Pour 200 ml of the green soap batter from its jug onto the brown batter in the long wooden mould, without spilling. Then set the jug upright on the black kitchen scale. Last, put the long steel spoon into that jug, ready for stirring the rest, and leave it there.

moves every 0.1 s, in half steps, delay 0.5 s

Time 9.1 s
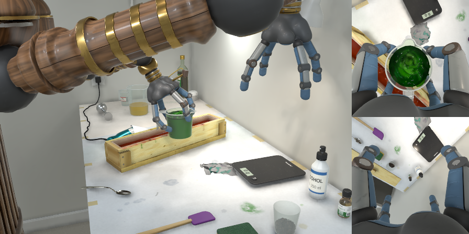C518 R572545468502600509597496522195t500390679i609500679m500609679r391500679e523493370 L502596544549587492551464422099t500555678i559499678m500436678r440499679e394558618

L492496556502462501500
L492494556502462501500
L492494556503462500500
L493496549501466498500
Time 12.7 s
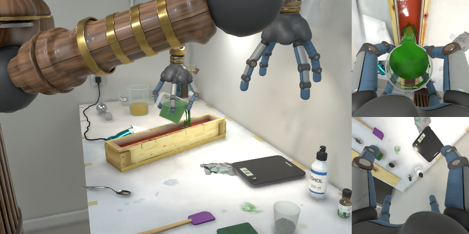C518 R572545468502600509597496522195t500390679i609500679m500609679r391500679e522493370 L498594579493600495599506487099t500555678i559499678m500436678r440500679e405535621

L498496499497500503500
L498496499497500503500
L500496497499500504500
L500494497499500504500
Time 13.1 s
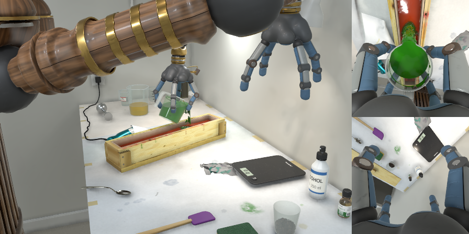C518 R572545468502600509597496522195t500390679i609500679m500609679r391500679e522493370 L498594579491599493599508486099t500555678i559499678m500436678r440500679e406530621

L500494497497500503500
L500494497497500503500
L498494499497500503500
L498496499497500503500
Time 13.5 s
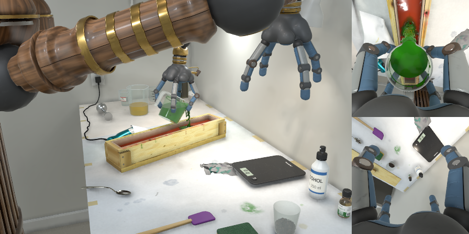C518 R572545468502600509597496522195t500390679i609500679m500609679r391500679e523493370 L498594580488599490599510486099t500555678i559499678m500436678r440500679e407530621

L500496497497500503500
L500496497497500503500
L498494499499500504500
L498494499499500504500
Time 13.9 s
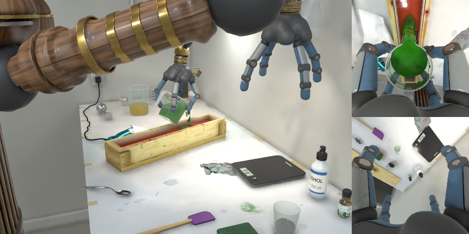C518 R572545468502600509597496522195t500390679i609500679m500609679r391500679e523493369 L498594580486598489598513486099t500555678i559499678m500436678r440500679e409530621

Le513486497
L500496497499500502500e513478497
L500494497499500502500e511472499
Le510482498
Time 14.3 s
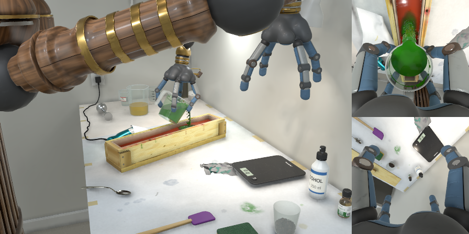C518 R572545468502600509597496522195t500390679i609500679m500609679r391500679e523493370 L498594580484598487598515486099t500555678i559499678m500436678r440500679e410530620

hold
hold
L497496497
hold
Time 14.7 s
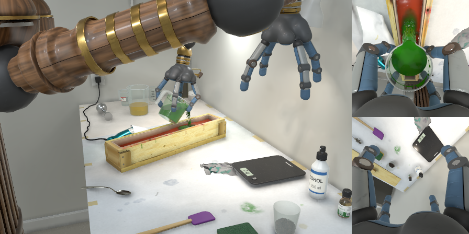C518 R572545468502600509597496522195t500390679i609500679m500609679r391500679e523493370 L498594580482597486598516486099t500555678i559499678m500436678r440500679e411528620

hold
hold
hold
hold
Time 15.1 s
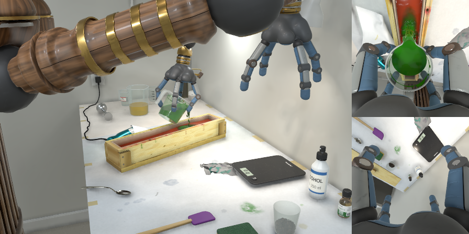C518 R572545468502600509597496522195t500390679i609500679m500609679r391500679e522493370 L498594580482597486598516485099t500555678i559499678m500436678r440500679e411525620

hold
hold
hold
hold
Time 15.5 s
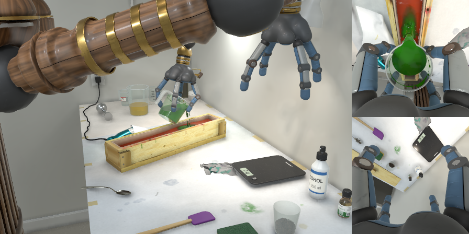C518 R572545468502600509597496522195t500390679i609500679m500609679r391500679e522493370 L498594580482597486598516486099t500555678i559499678m500436678r440500679e411525620

hold
hold
hold
hold
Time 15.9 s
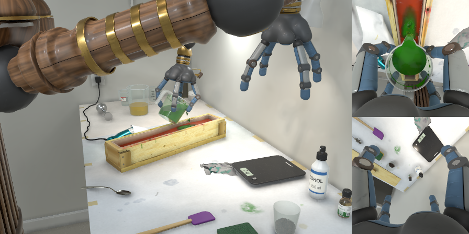C518 R572545468502600509597496522195t500390679i609500679m500609679r391500679e522493370 L498594580482597486598516486099t500555678i559499678m500436678r440500679e411525620

hold
L497492495510500488500
L494492492519500474500
L489492491523500470500
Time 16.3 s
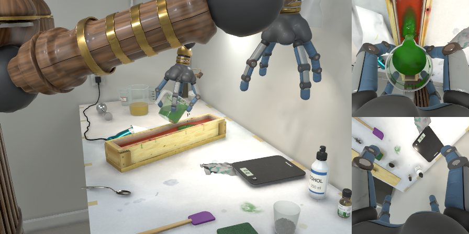C518 R572545468502600509597496522195t500390679i609500679m500609679r391500679e522493370 L498594580482597486598516486099t500555678i559499678m500436678r440500679e411525620

L489492494523500470500
L494496495523500470500
L497500495523500470500
L498504496521500471500
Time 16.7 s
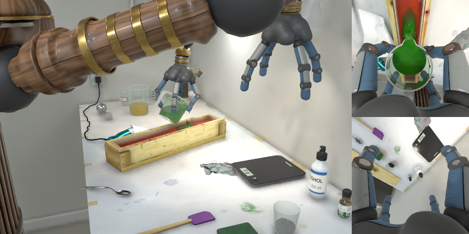C518 R572545468502600509597496522195t500390679i609500679m500609679r391500679e522493370 L498594580488599491598511486099t500555678i559499678m500436678r440500679e409525621

L497506497521500471500
L497506497520500473500
L498504496518500476500
L500504497515500482500
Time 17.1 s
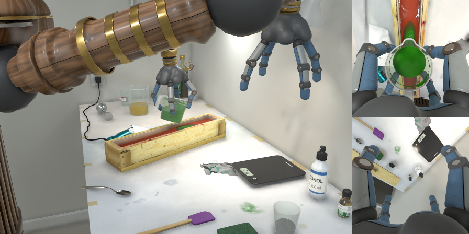C518 R572545468502600509597496522195t500390679i609500679m500609679r391500679e522493370 L498594579511599509599490486099t500555678i559499678m500436678r440500679e399522623

L501504498510500488500
L501500498505500494500
hold
hold
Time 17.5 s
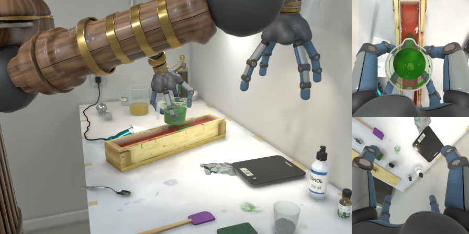C518 R572545468502600509597496522195t500390679i609500679m500609679r391500679e523493370 L499596580532592524594471483099t500555678i559499678m500436678r440500679e392523623

hold
hold
hold
L497494495
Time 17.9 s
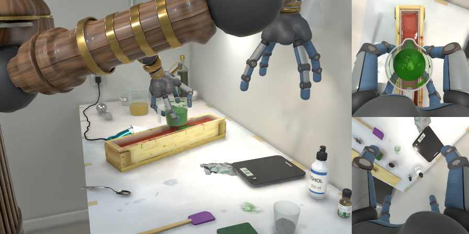C518 R572545468502600509597496522195t500390679i609500679m500609679r391500679e523493370 L499597581539587530592465481099t500555678i559499678m500436678r440500679e390525624

hold
L498496496
hold
hold
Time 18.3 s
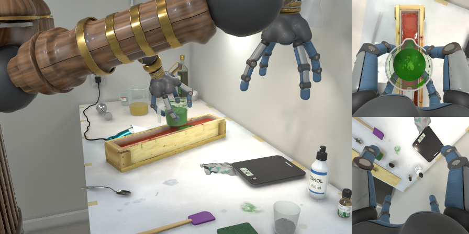C518 R572545468502600509597496522195t500390679i609500679m500609679r391500679e523493370 L499597581539587530592465481099t500555678i559499678m500436678r440500679e390525624

hold
hold
hold
R487504497t500505500i495500500m500495500r505500500 L505494491501502498500
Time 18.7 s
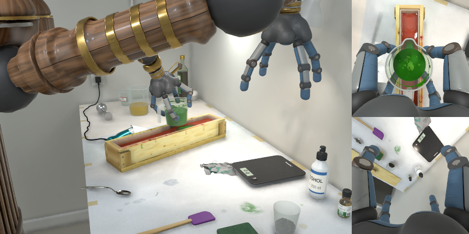C518 R572545468502600509597496522195t500390679i609500679m500609679r391500679e523493370 L499597580539587530592465481099t500555678i559499678m500436678r440500679e390525624

R472510500498498499500t500511500i489500500m500489500r511500500 L517494483501504498500
R451520503t500511500i489500500m500489500r511500500 L533496470500506500500
R434528507498498496500t500509500i489500500m500489500r511500500e497502487 L547496459500508500500
R416536511497496495500t500506500i489500500m500489500r511500500e496500489 L562496447500512500500
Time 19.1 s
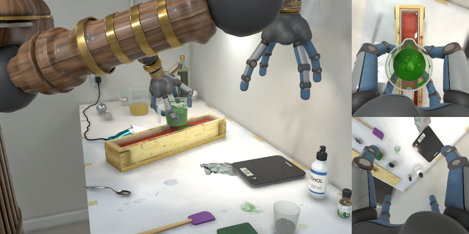C518 R572545468502600509597496522195t500390679i609500679m500609679r391500679e523493370 L499597580539587530592465481099t500555678i559499678m500436678r440500679e390525624

R403540510495496496500t500505500i489500500m500489500r511500500e498502493 L569494443500514500500
R399542512495494496500t500505500i489500500m500489500r511500500e501506498 L570494441500516500500
R398542514497494497500t500507500i489500500m500489500r511500500e503504505 L571494440501516498500
R398542514497496497500t500508500i489500500m500489500r511500500e505504512 L571496440501514498500
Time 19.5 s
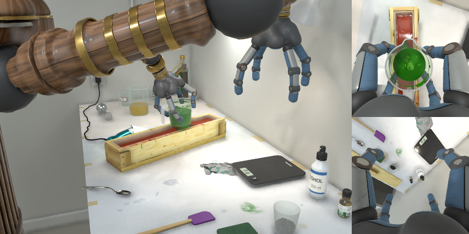C518 R564549469503600508597495523177t500402679i598500679m500598679r402500679e522494368 L505597576540587529591465478099t500555678i559499678m500436678r440500679e395526623

R398542514495496496500t500509500i489500500m500489500r511500500e507504519 L573496441500514497500
R398544514495494496500t500509500i489500500m500489500r511500500e510506529 L573494441498514499500
R398542514497494497500t500509500i489500500m500489500r511500500e510504535 L571496442500514500500
R398542514497496497500t500509500i488500500m500488500r512500500e511502543 L570498441501516498500
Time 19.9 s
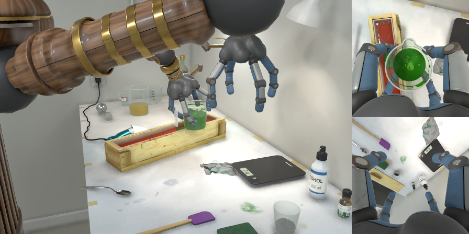C518 R544558472507600505596492527156t500409679i585500679m500585679r415500679e521493365 L520596564543587524588466469099t500555678i559499678m500436678r440500679e413526620

R399544512495496496500t500509500i488500500m500488500r512500500e512502551 L569504443500516497500
R398542514495494496500t500509500i488500500m500488500r512500500e513504560 L567510444500514497500
R398542514497494497500t500511500i487500500m500487500r513500500e511508571 L568514447500514497500
R398542514496496499500t500512500i487500500m500487500r513500500e510508579 L566518448500514497500
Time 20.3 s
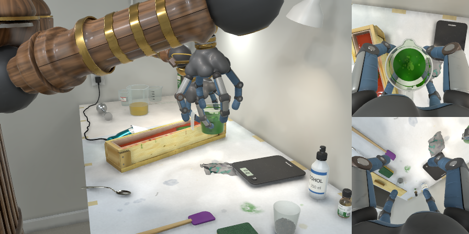C518 R522568475511599502595489530132t500420679i571500679m500571679r429500679e522493369 L537597552545587520585466460099t500555678i559499678m500436678r440500679e431527613

R399544515495496496500t500512500i487500500m500487500r513500500e510510589 L565520447500512500500
R399542515495496496500t500513500i487500500m500487500r513500500e506512599 L565520447500512500500
R398542514497496497500t500513499i487500499m500487499r513500499e500514604 L565520447500514497500
R398544514497494497500t500513499i487500499m500487499r513500499 L563522449500514497500
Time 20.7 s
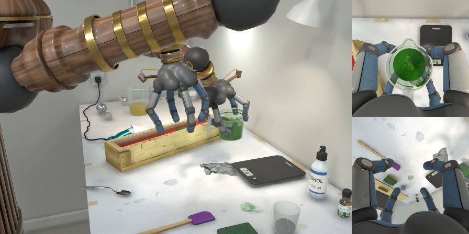C518 R501578478515599499593486534106t500432679i557500679m500557679r443500679e524492380 L553599539547587515580465450099t500555678i559499678m500436678r440500679e446528605

R398544514495494496500t500513500i494500500m500494500r506500500 L562522450500514497500
R398542514495496496500t500512500i495500500m500495500r505500500 L556522455500512497500
R398544514497496497500t500512500i496500500m500496500r504500500e470532623 L544526463500510497500
R399546515497496497500t500502499i493500498m500493498r507500498e461534621 L529528475
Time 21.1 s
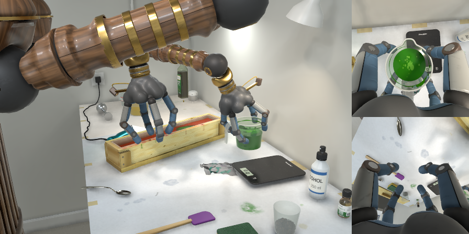C518 R479587482518598496592484537074t500448679i542500679m500542679r458500679e526493401 L568604528548587510575466443099t500555678i559499678m500436678r440500679e459531594

R403548516497496497500t500507496i484500493m500484493r516500493e455542616 L514528486501504498500
R409556518497496497500t500501500i499500500m500499500r501500500e457552605 L504526495
R418562520t500506499i496500498m500496498r504500498e456556591 L498518499
R432562519t500509497i492500496m500492496r508500496e460556570 L497510497
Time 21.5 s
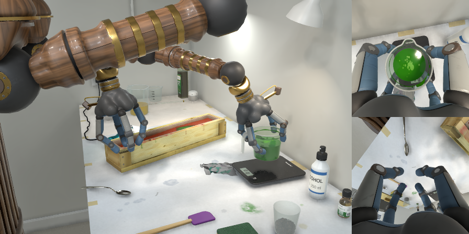C518 R457597485522597494590482541049t500464679i532500679m500532679r468500679e522497428 L582611518549587505569465436099t500555678i559499678m500436678r440500679e469535583

R446554515t500500501i506500502m500506502r494500502e468546551 L498502499
R464538509e477536530
R478522505m500510505
R489510501i504500502r496500502
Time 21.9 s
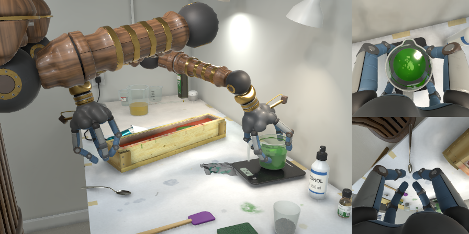C518 R437609489525596491588481544034t500470677i523500676m500523676r477500676e511506456 L585617515549587504567465434099t500555678i559499678m500436678r440500679e472539579

hold
L497496497
hold
hold
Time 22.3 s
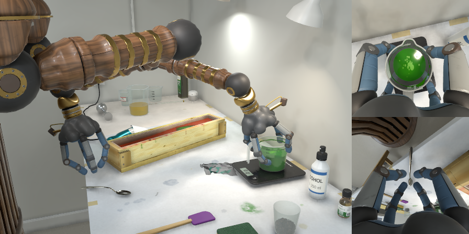C518 R427620492525596491588481544037t500471678i527500678m500527678r473500678e502516470 L585619515550587504567465434099t500555678i559499678m500436678r440500679e472540578

hold
R498498496
R497498495
hold
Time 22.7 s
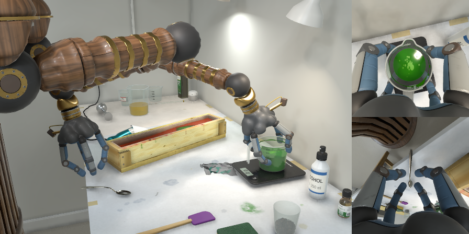C518 R426621493524597492588481544040t500470679i530500679m500530679r470500679e502518471 L585619515550587504567465434099t500555678i559499678m500436678r440500679e472540579

hold
hold
L498500499
L497502497
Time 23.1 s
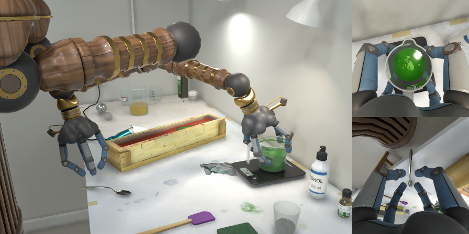C518 R426621493524597492588482544040t500470679i530500679m500530679r470500679e502518471 L585619515550587504567465434099t500555678i559499678m500436678r440500679e472541579

L497502497
hold
hold
hold
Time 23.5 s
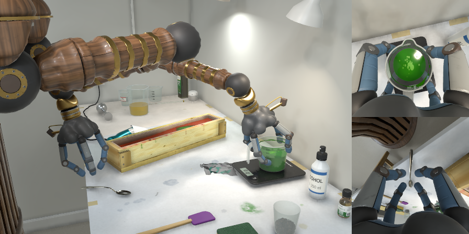C518 R426621492524597492588481544040t500470679i530500679m500530679r470500679e502518471 L585619515550587504567465434099t500555678i559499678m500436678r440500679e472541579

hold
hold
L500500497i471501492
Lt500487497i477501494m500523495r523500494
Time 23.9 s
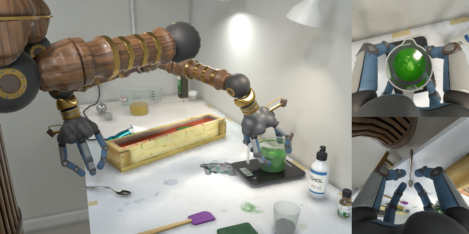C518 R426621492524597492588481544040t500470679i530500679m500530679r470500679e502518471 L585619515549587505567465434099t500555678i559499678m500436678r440500679e472541578

Lt500503500i495501499m500507499r505500499
Lt500517501i512501500m500491500r488500500
Lt500520501i516500500m500487500r484500500
Lt500519500i518500500m499485500r482499500
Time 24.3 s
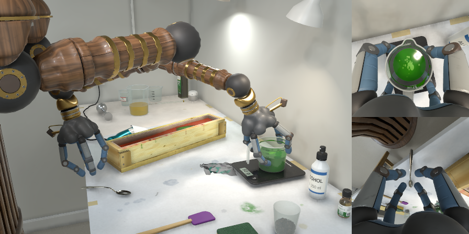C518 R426621492524597492588482544040t500470679i530500679m500530679r470500679e502518471 L585619515549587505567466434099t500555678i559499678m500436678r440500679e472541578

Lt500508500i509500500m500492500r491500500
Lt500501500m500498500r497500500
Li499500500r501500500
hold
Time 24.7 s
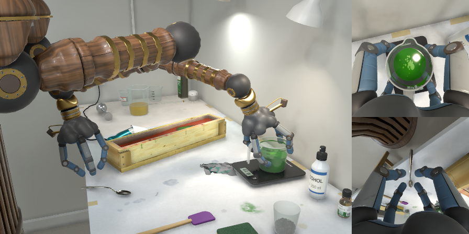C518 R426621492524597492588482544040t500470679i530500679m500530679r470500679e502518471 L585620515549587505567466434112t500565679i565500678m500434678r435500679e472541578

hold
hold
hold
hold
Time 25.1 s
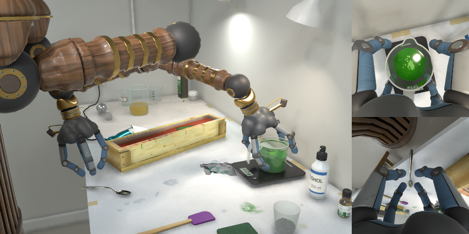C518 R426621492524597492588481544040t500470679i530500679m500530679r470500679e502518471 L585620515549587504567465434134t500577679i577500679m500423679r423500679e472541578

hold
L497492497
L497482497
L497464497
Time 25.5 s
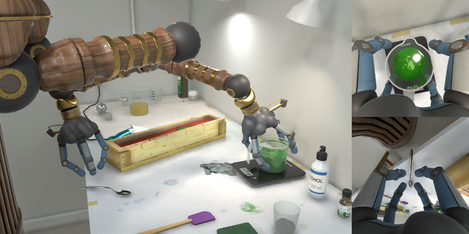C518 R426621492524597492588481544040t500470679i530500679m500530679r470500679e502518471 L585620515550587504567465434134t500576679i576500679m500423679r424500679e472541578

L497446497
L497430497
L496420499
L485420508500498500500
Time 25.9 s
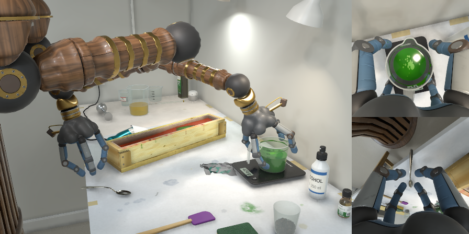C518 R426621492524597492588482544040t500470679i530500679m500530679r470500679e502518471 L585619515550587504567465434133t500576679i576500679m500423679r424500679e472541578

L475430521
L460444542500496500500
L446458559499496502500
L436466571499494502500
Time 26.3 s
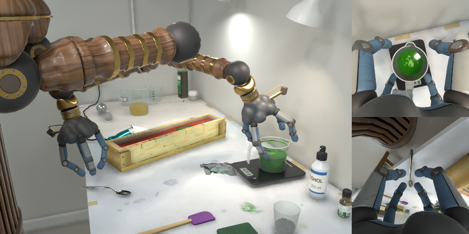C518 R426621492524597492588482544040t500470679i530500679m500530679r470500679e502518471 L585607515550587504567465434133t500576679i576500679m500423679r424500679e471535580

L432472576500494500500
L429474576502494501500
L429474576502494501500
L430472577500494503500
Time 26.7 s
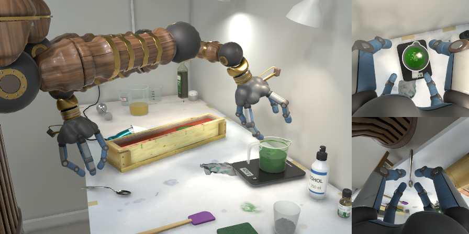C518 R426621492524597492588482544040t500470679i530500679m500530679r470500679e502518471 L578593522550586505568465436133t500576679i576500679m500423679r424500679e467527586

L429472579499494502500
L429472579500494500500
L429474576502494501500
L435474568500494503500
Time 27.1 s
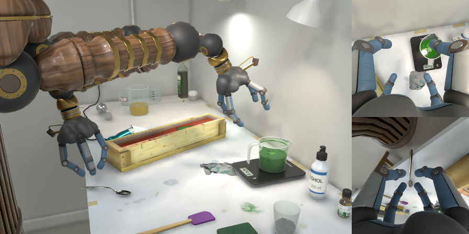C518 R426621493524597492588482544040t500470679i530500679m500530679r470500679e502518471 L563586539550586507571464439133t500576679i576500679m500423679r424500679e452522600

L444478560
L457484545502496501500
L474488528
L488494511
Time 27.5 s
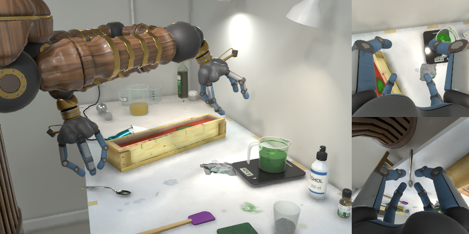C518 R426621492524597492588482544040t500470679i530500679m500530679r470500679e502518471 L548581557550586509573464442133t500576679i576500679m500423679r424500679e433519612

hold
L498498499
hold
hold
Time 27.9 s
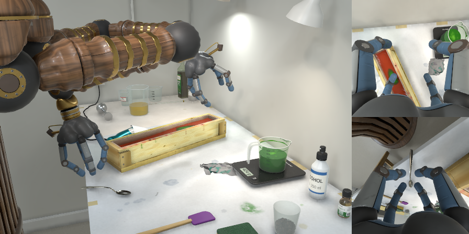C518 R426621493524597492588481544040t500470679i530500679m500530679r470500679e502518471 L537577569549586511575465444133t500576679i576500679m500423679r424500679e417516618

R500512497
R501532498500502500500
R501546498
R500552497500502500500e495532506
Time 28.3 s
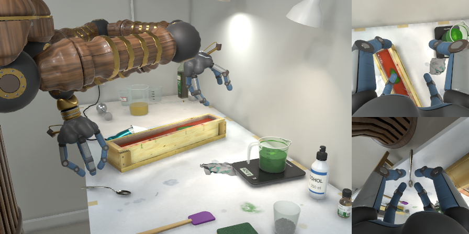C518 R426621492524597492588482544040t500470679i530500679m500530679r470500679e502518471 L536577570549587511575465444133t500576679i576500679m500423679r424500679e415516619

R500548497500502500500
R498538499
R498524499
R498514496
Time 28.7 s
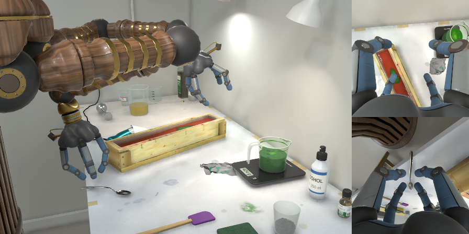C518 R426625493524597491588482543040t500470679i530500679m500530679r470500679e502520471 L536576570549587512575465444133t500576679i576500679m500423679r424500679e415516619

R498508496
hold
Ri504499502
Ri505498503
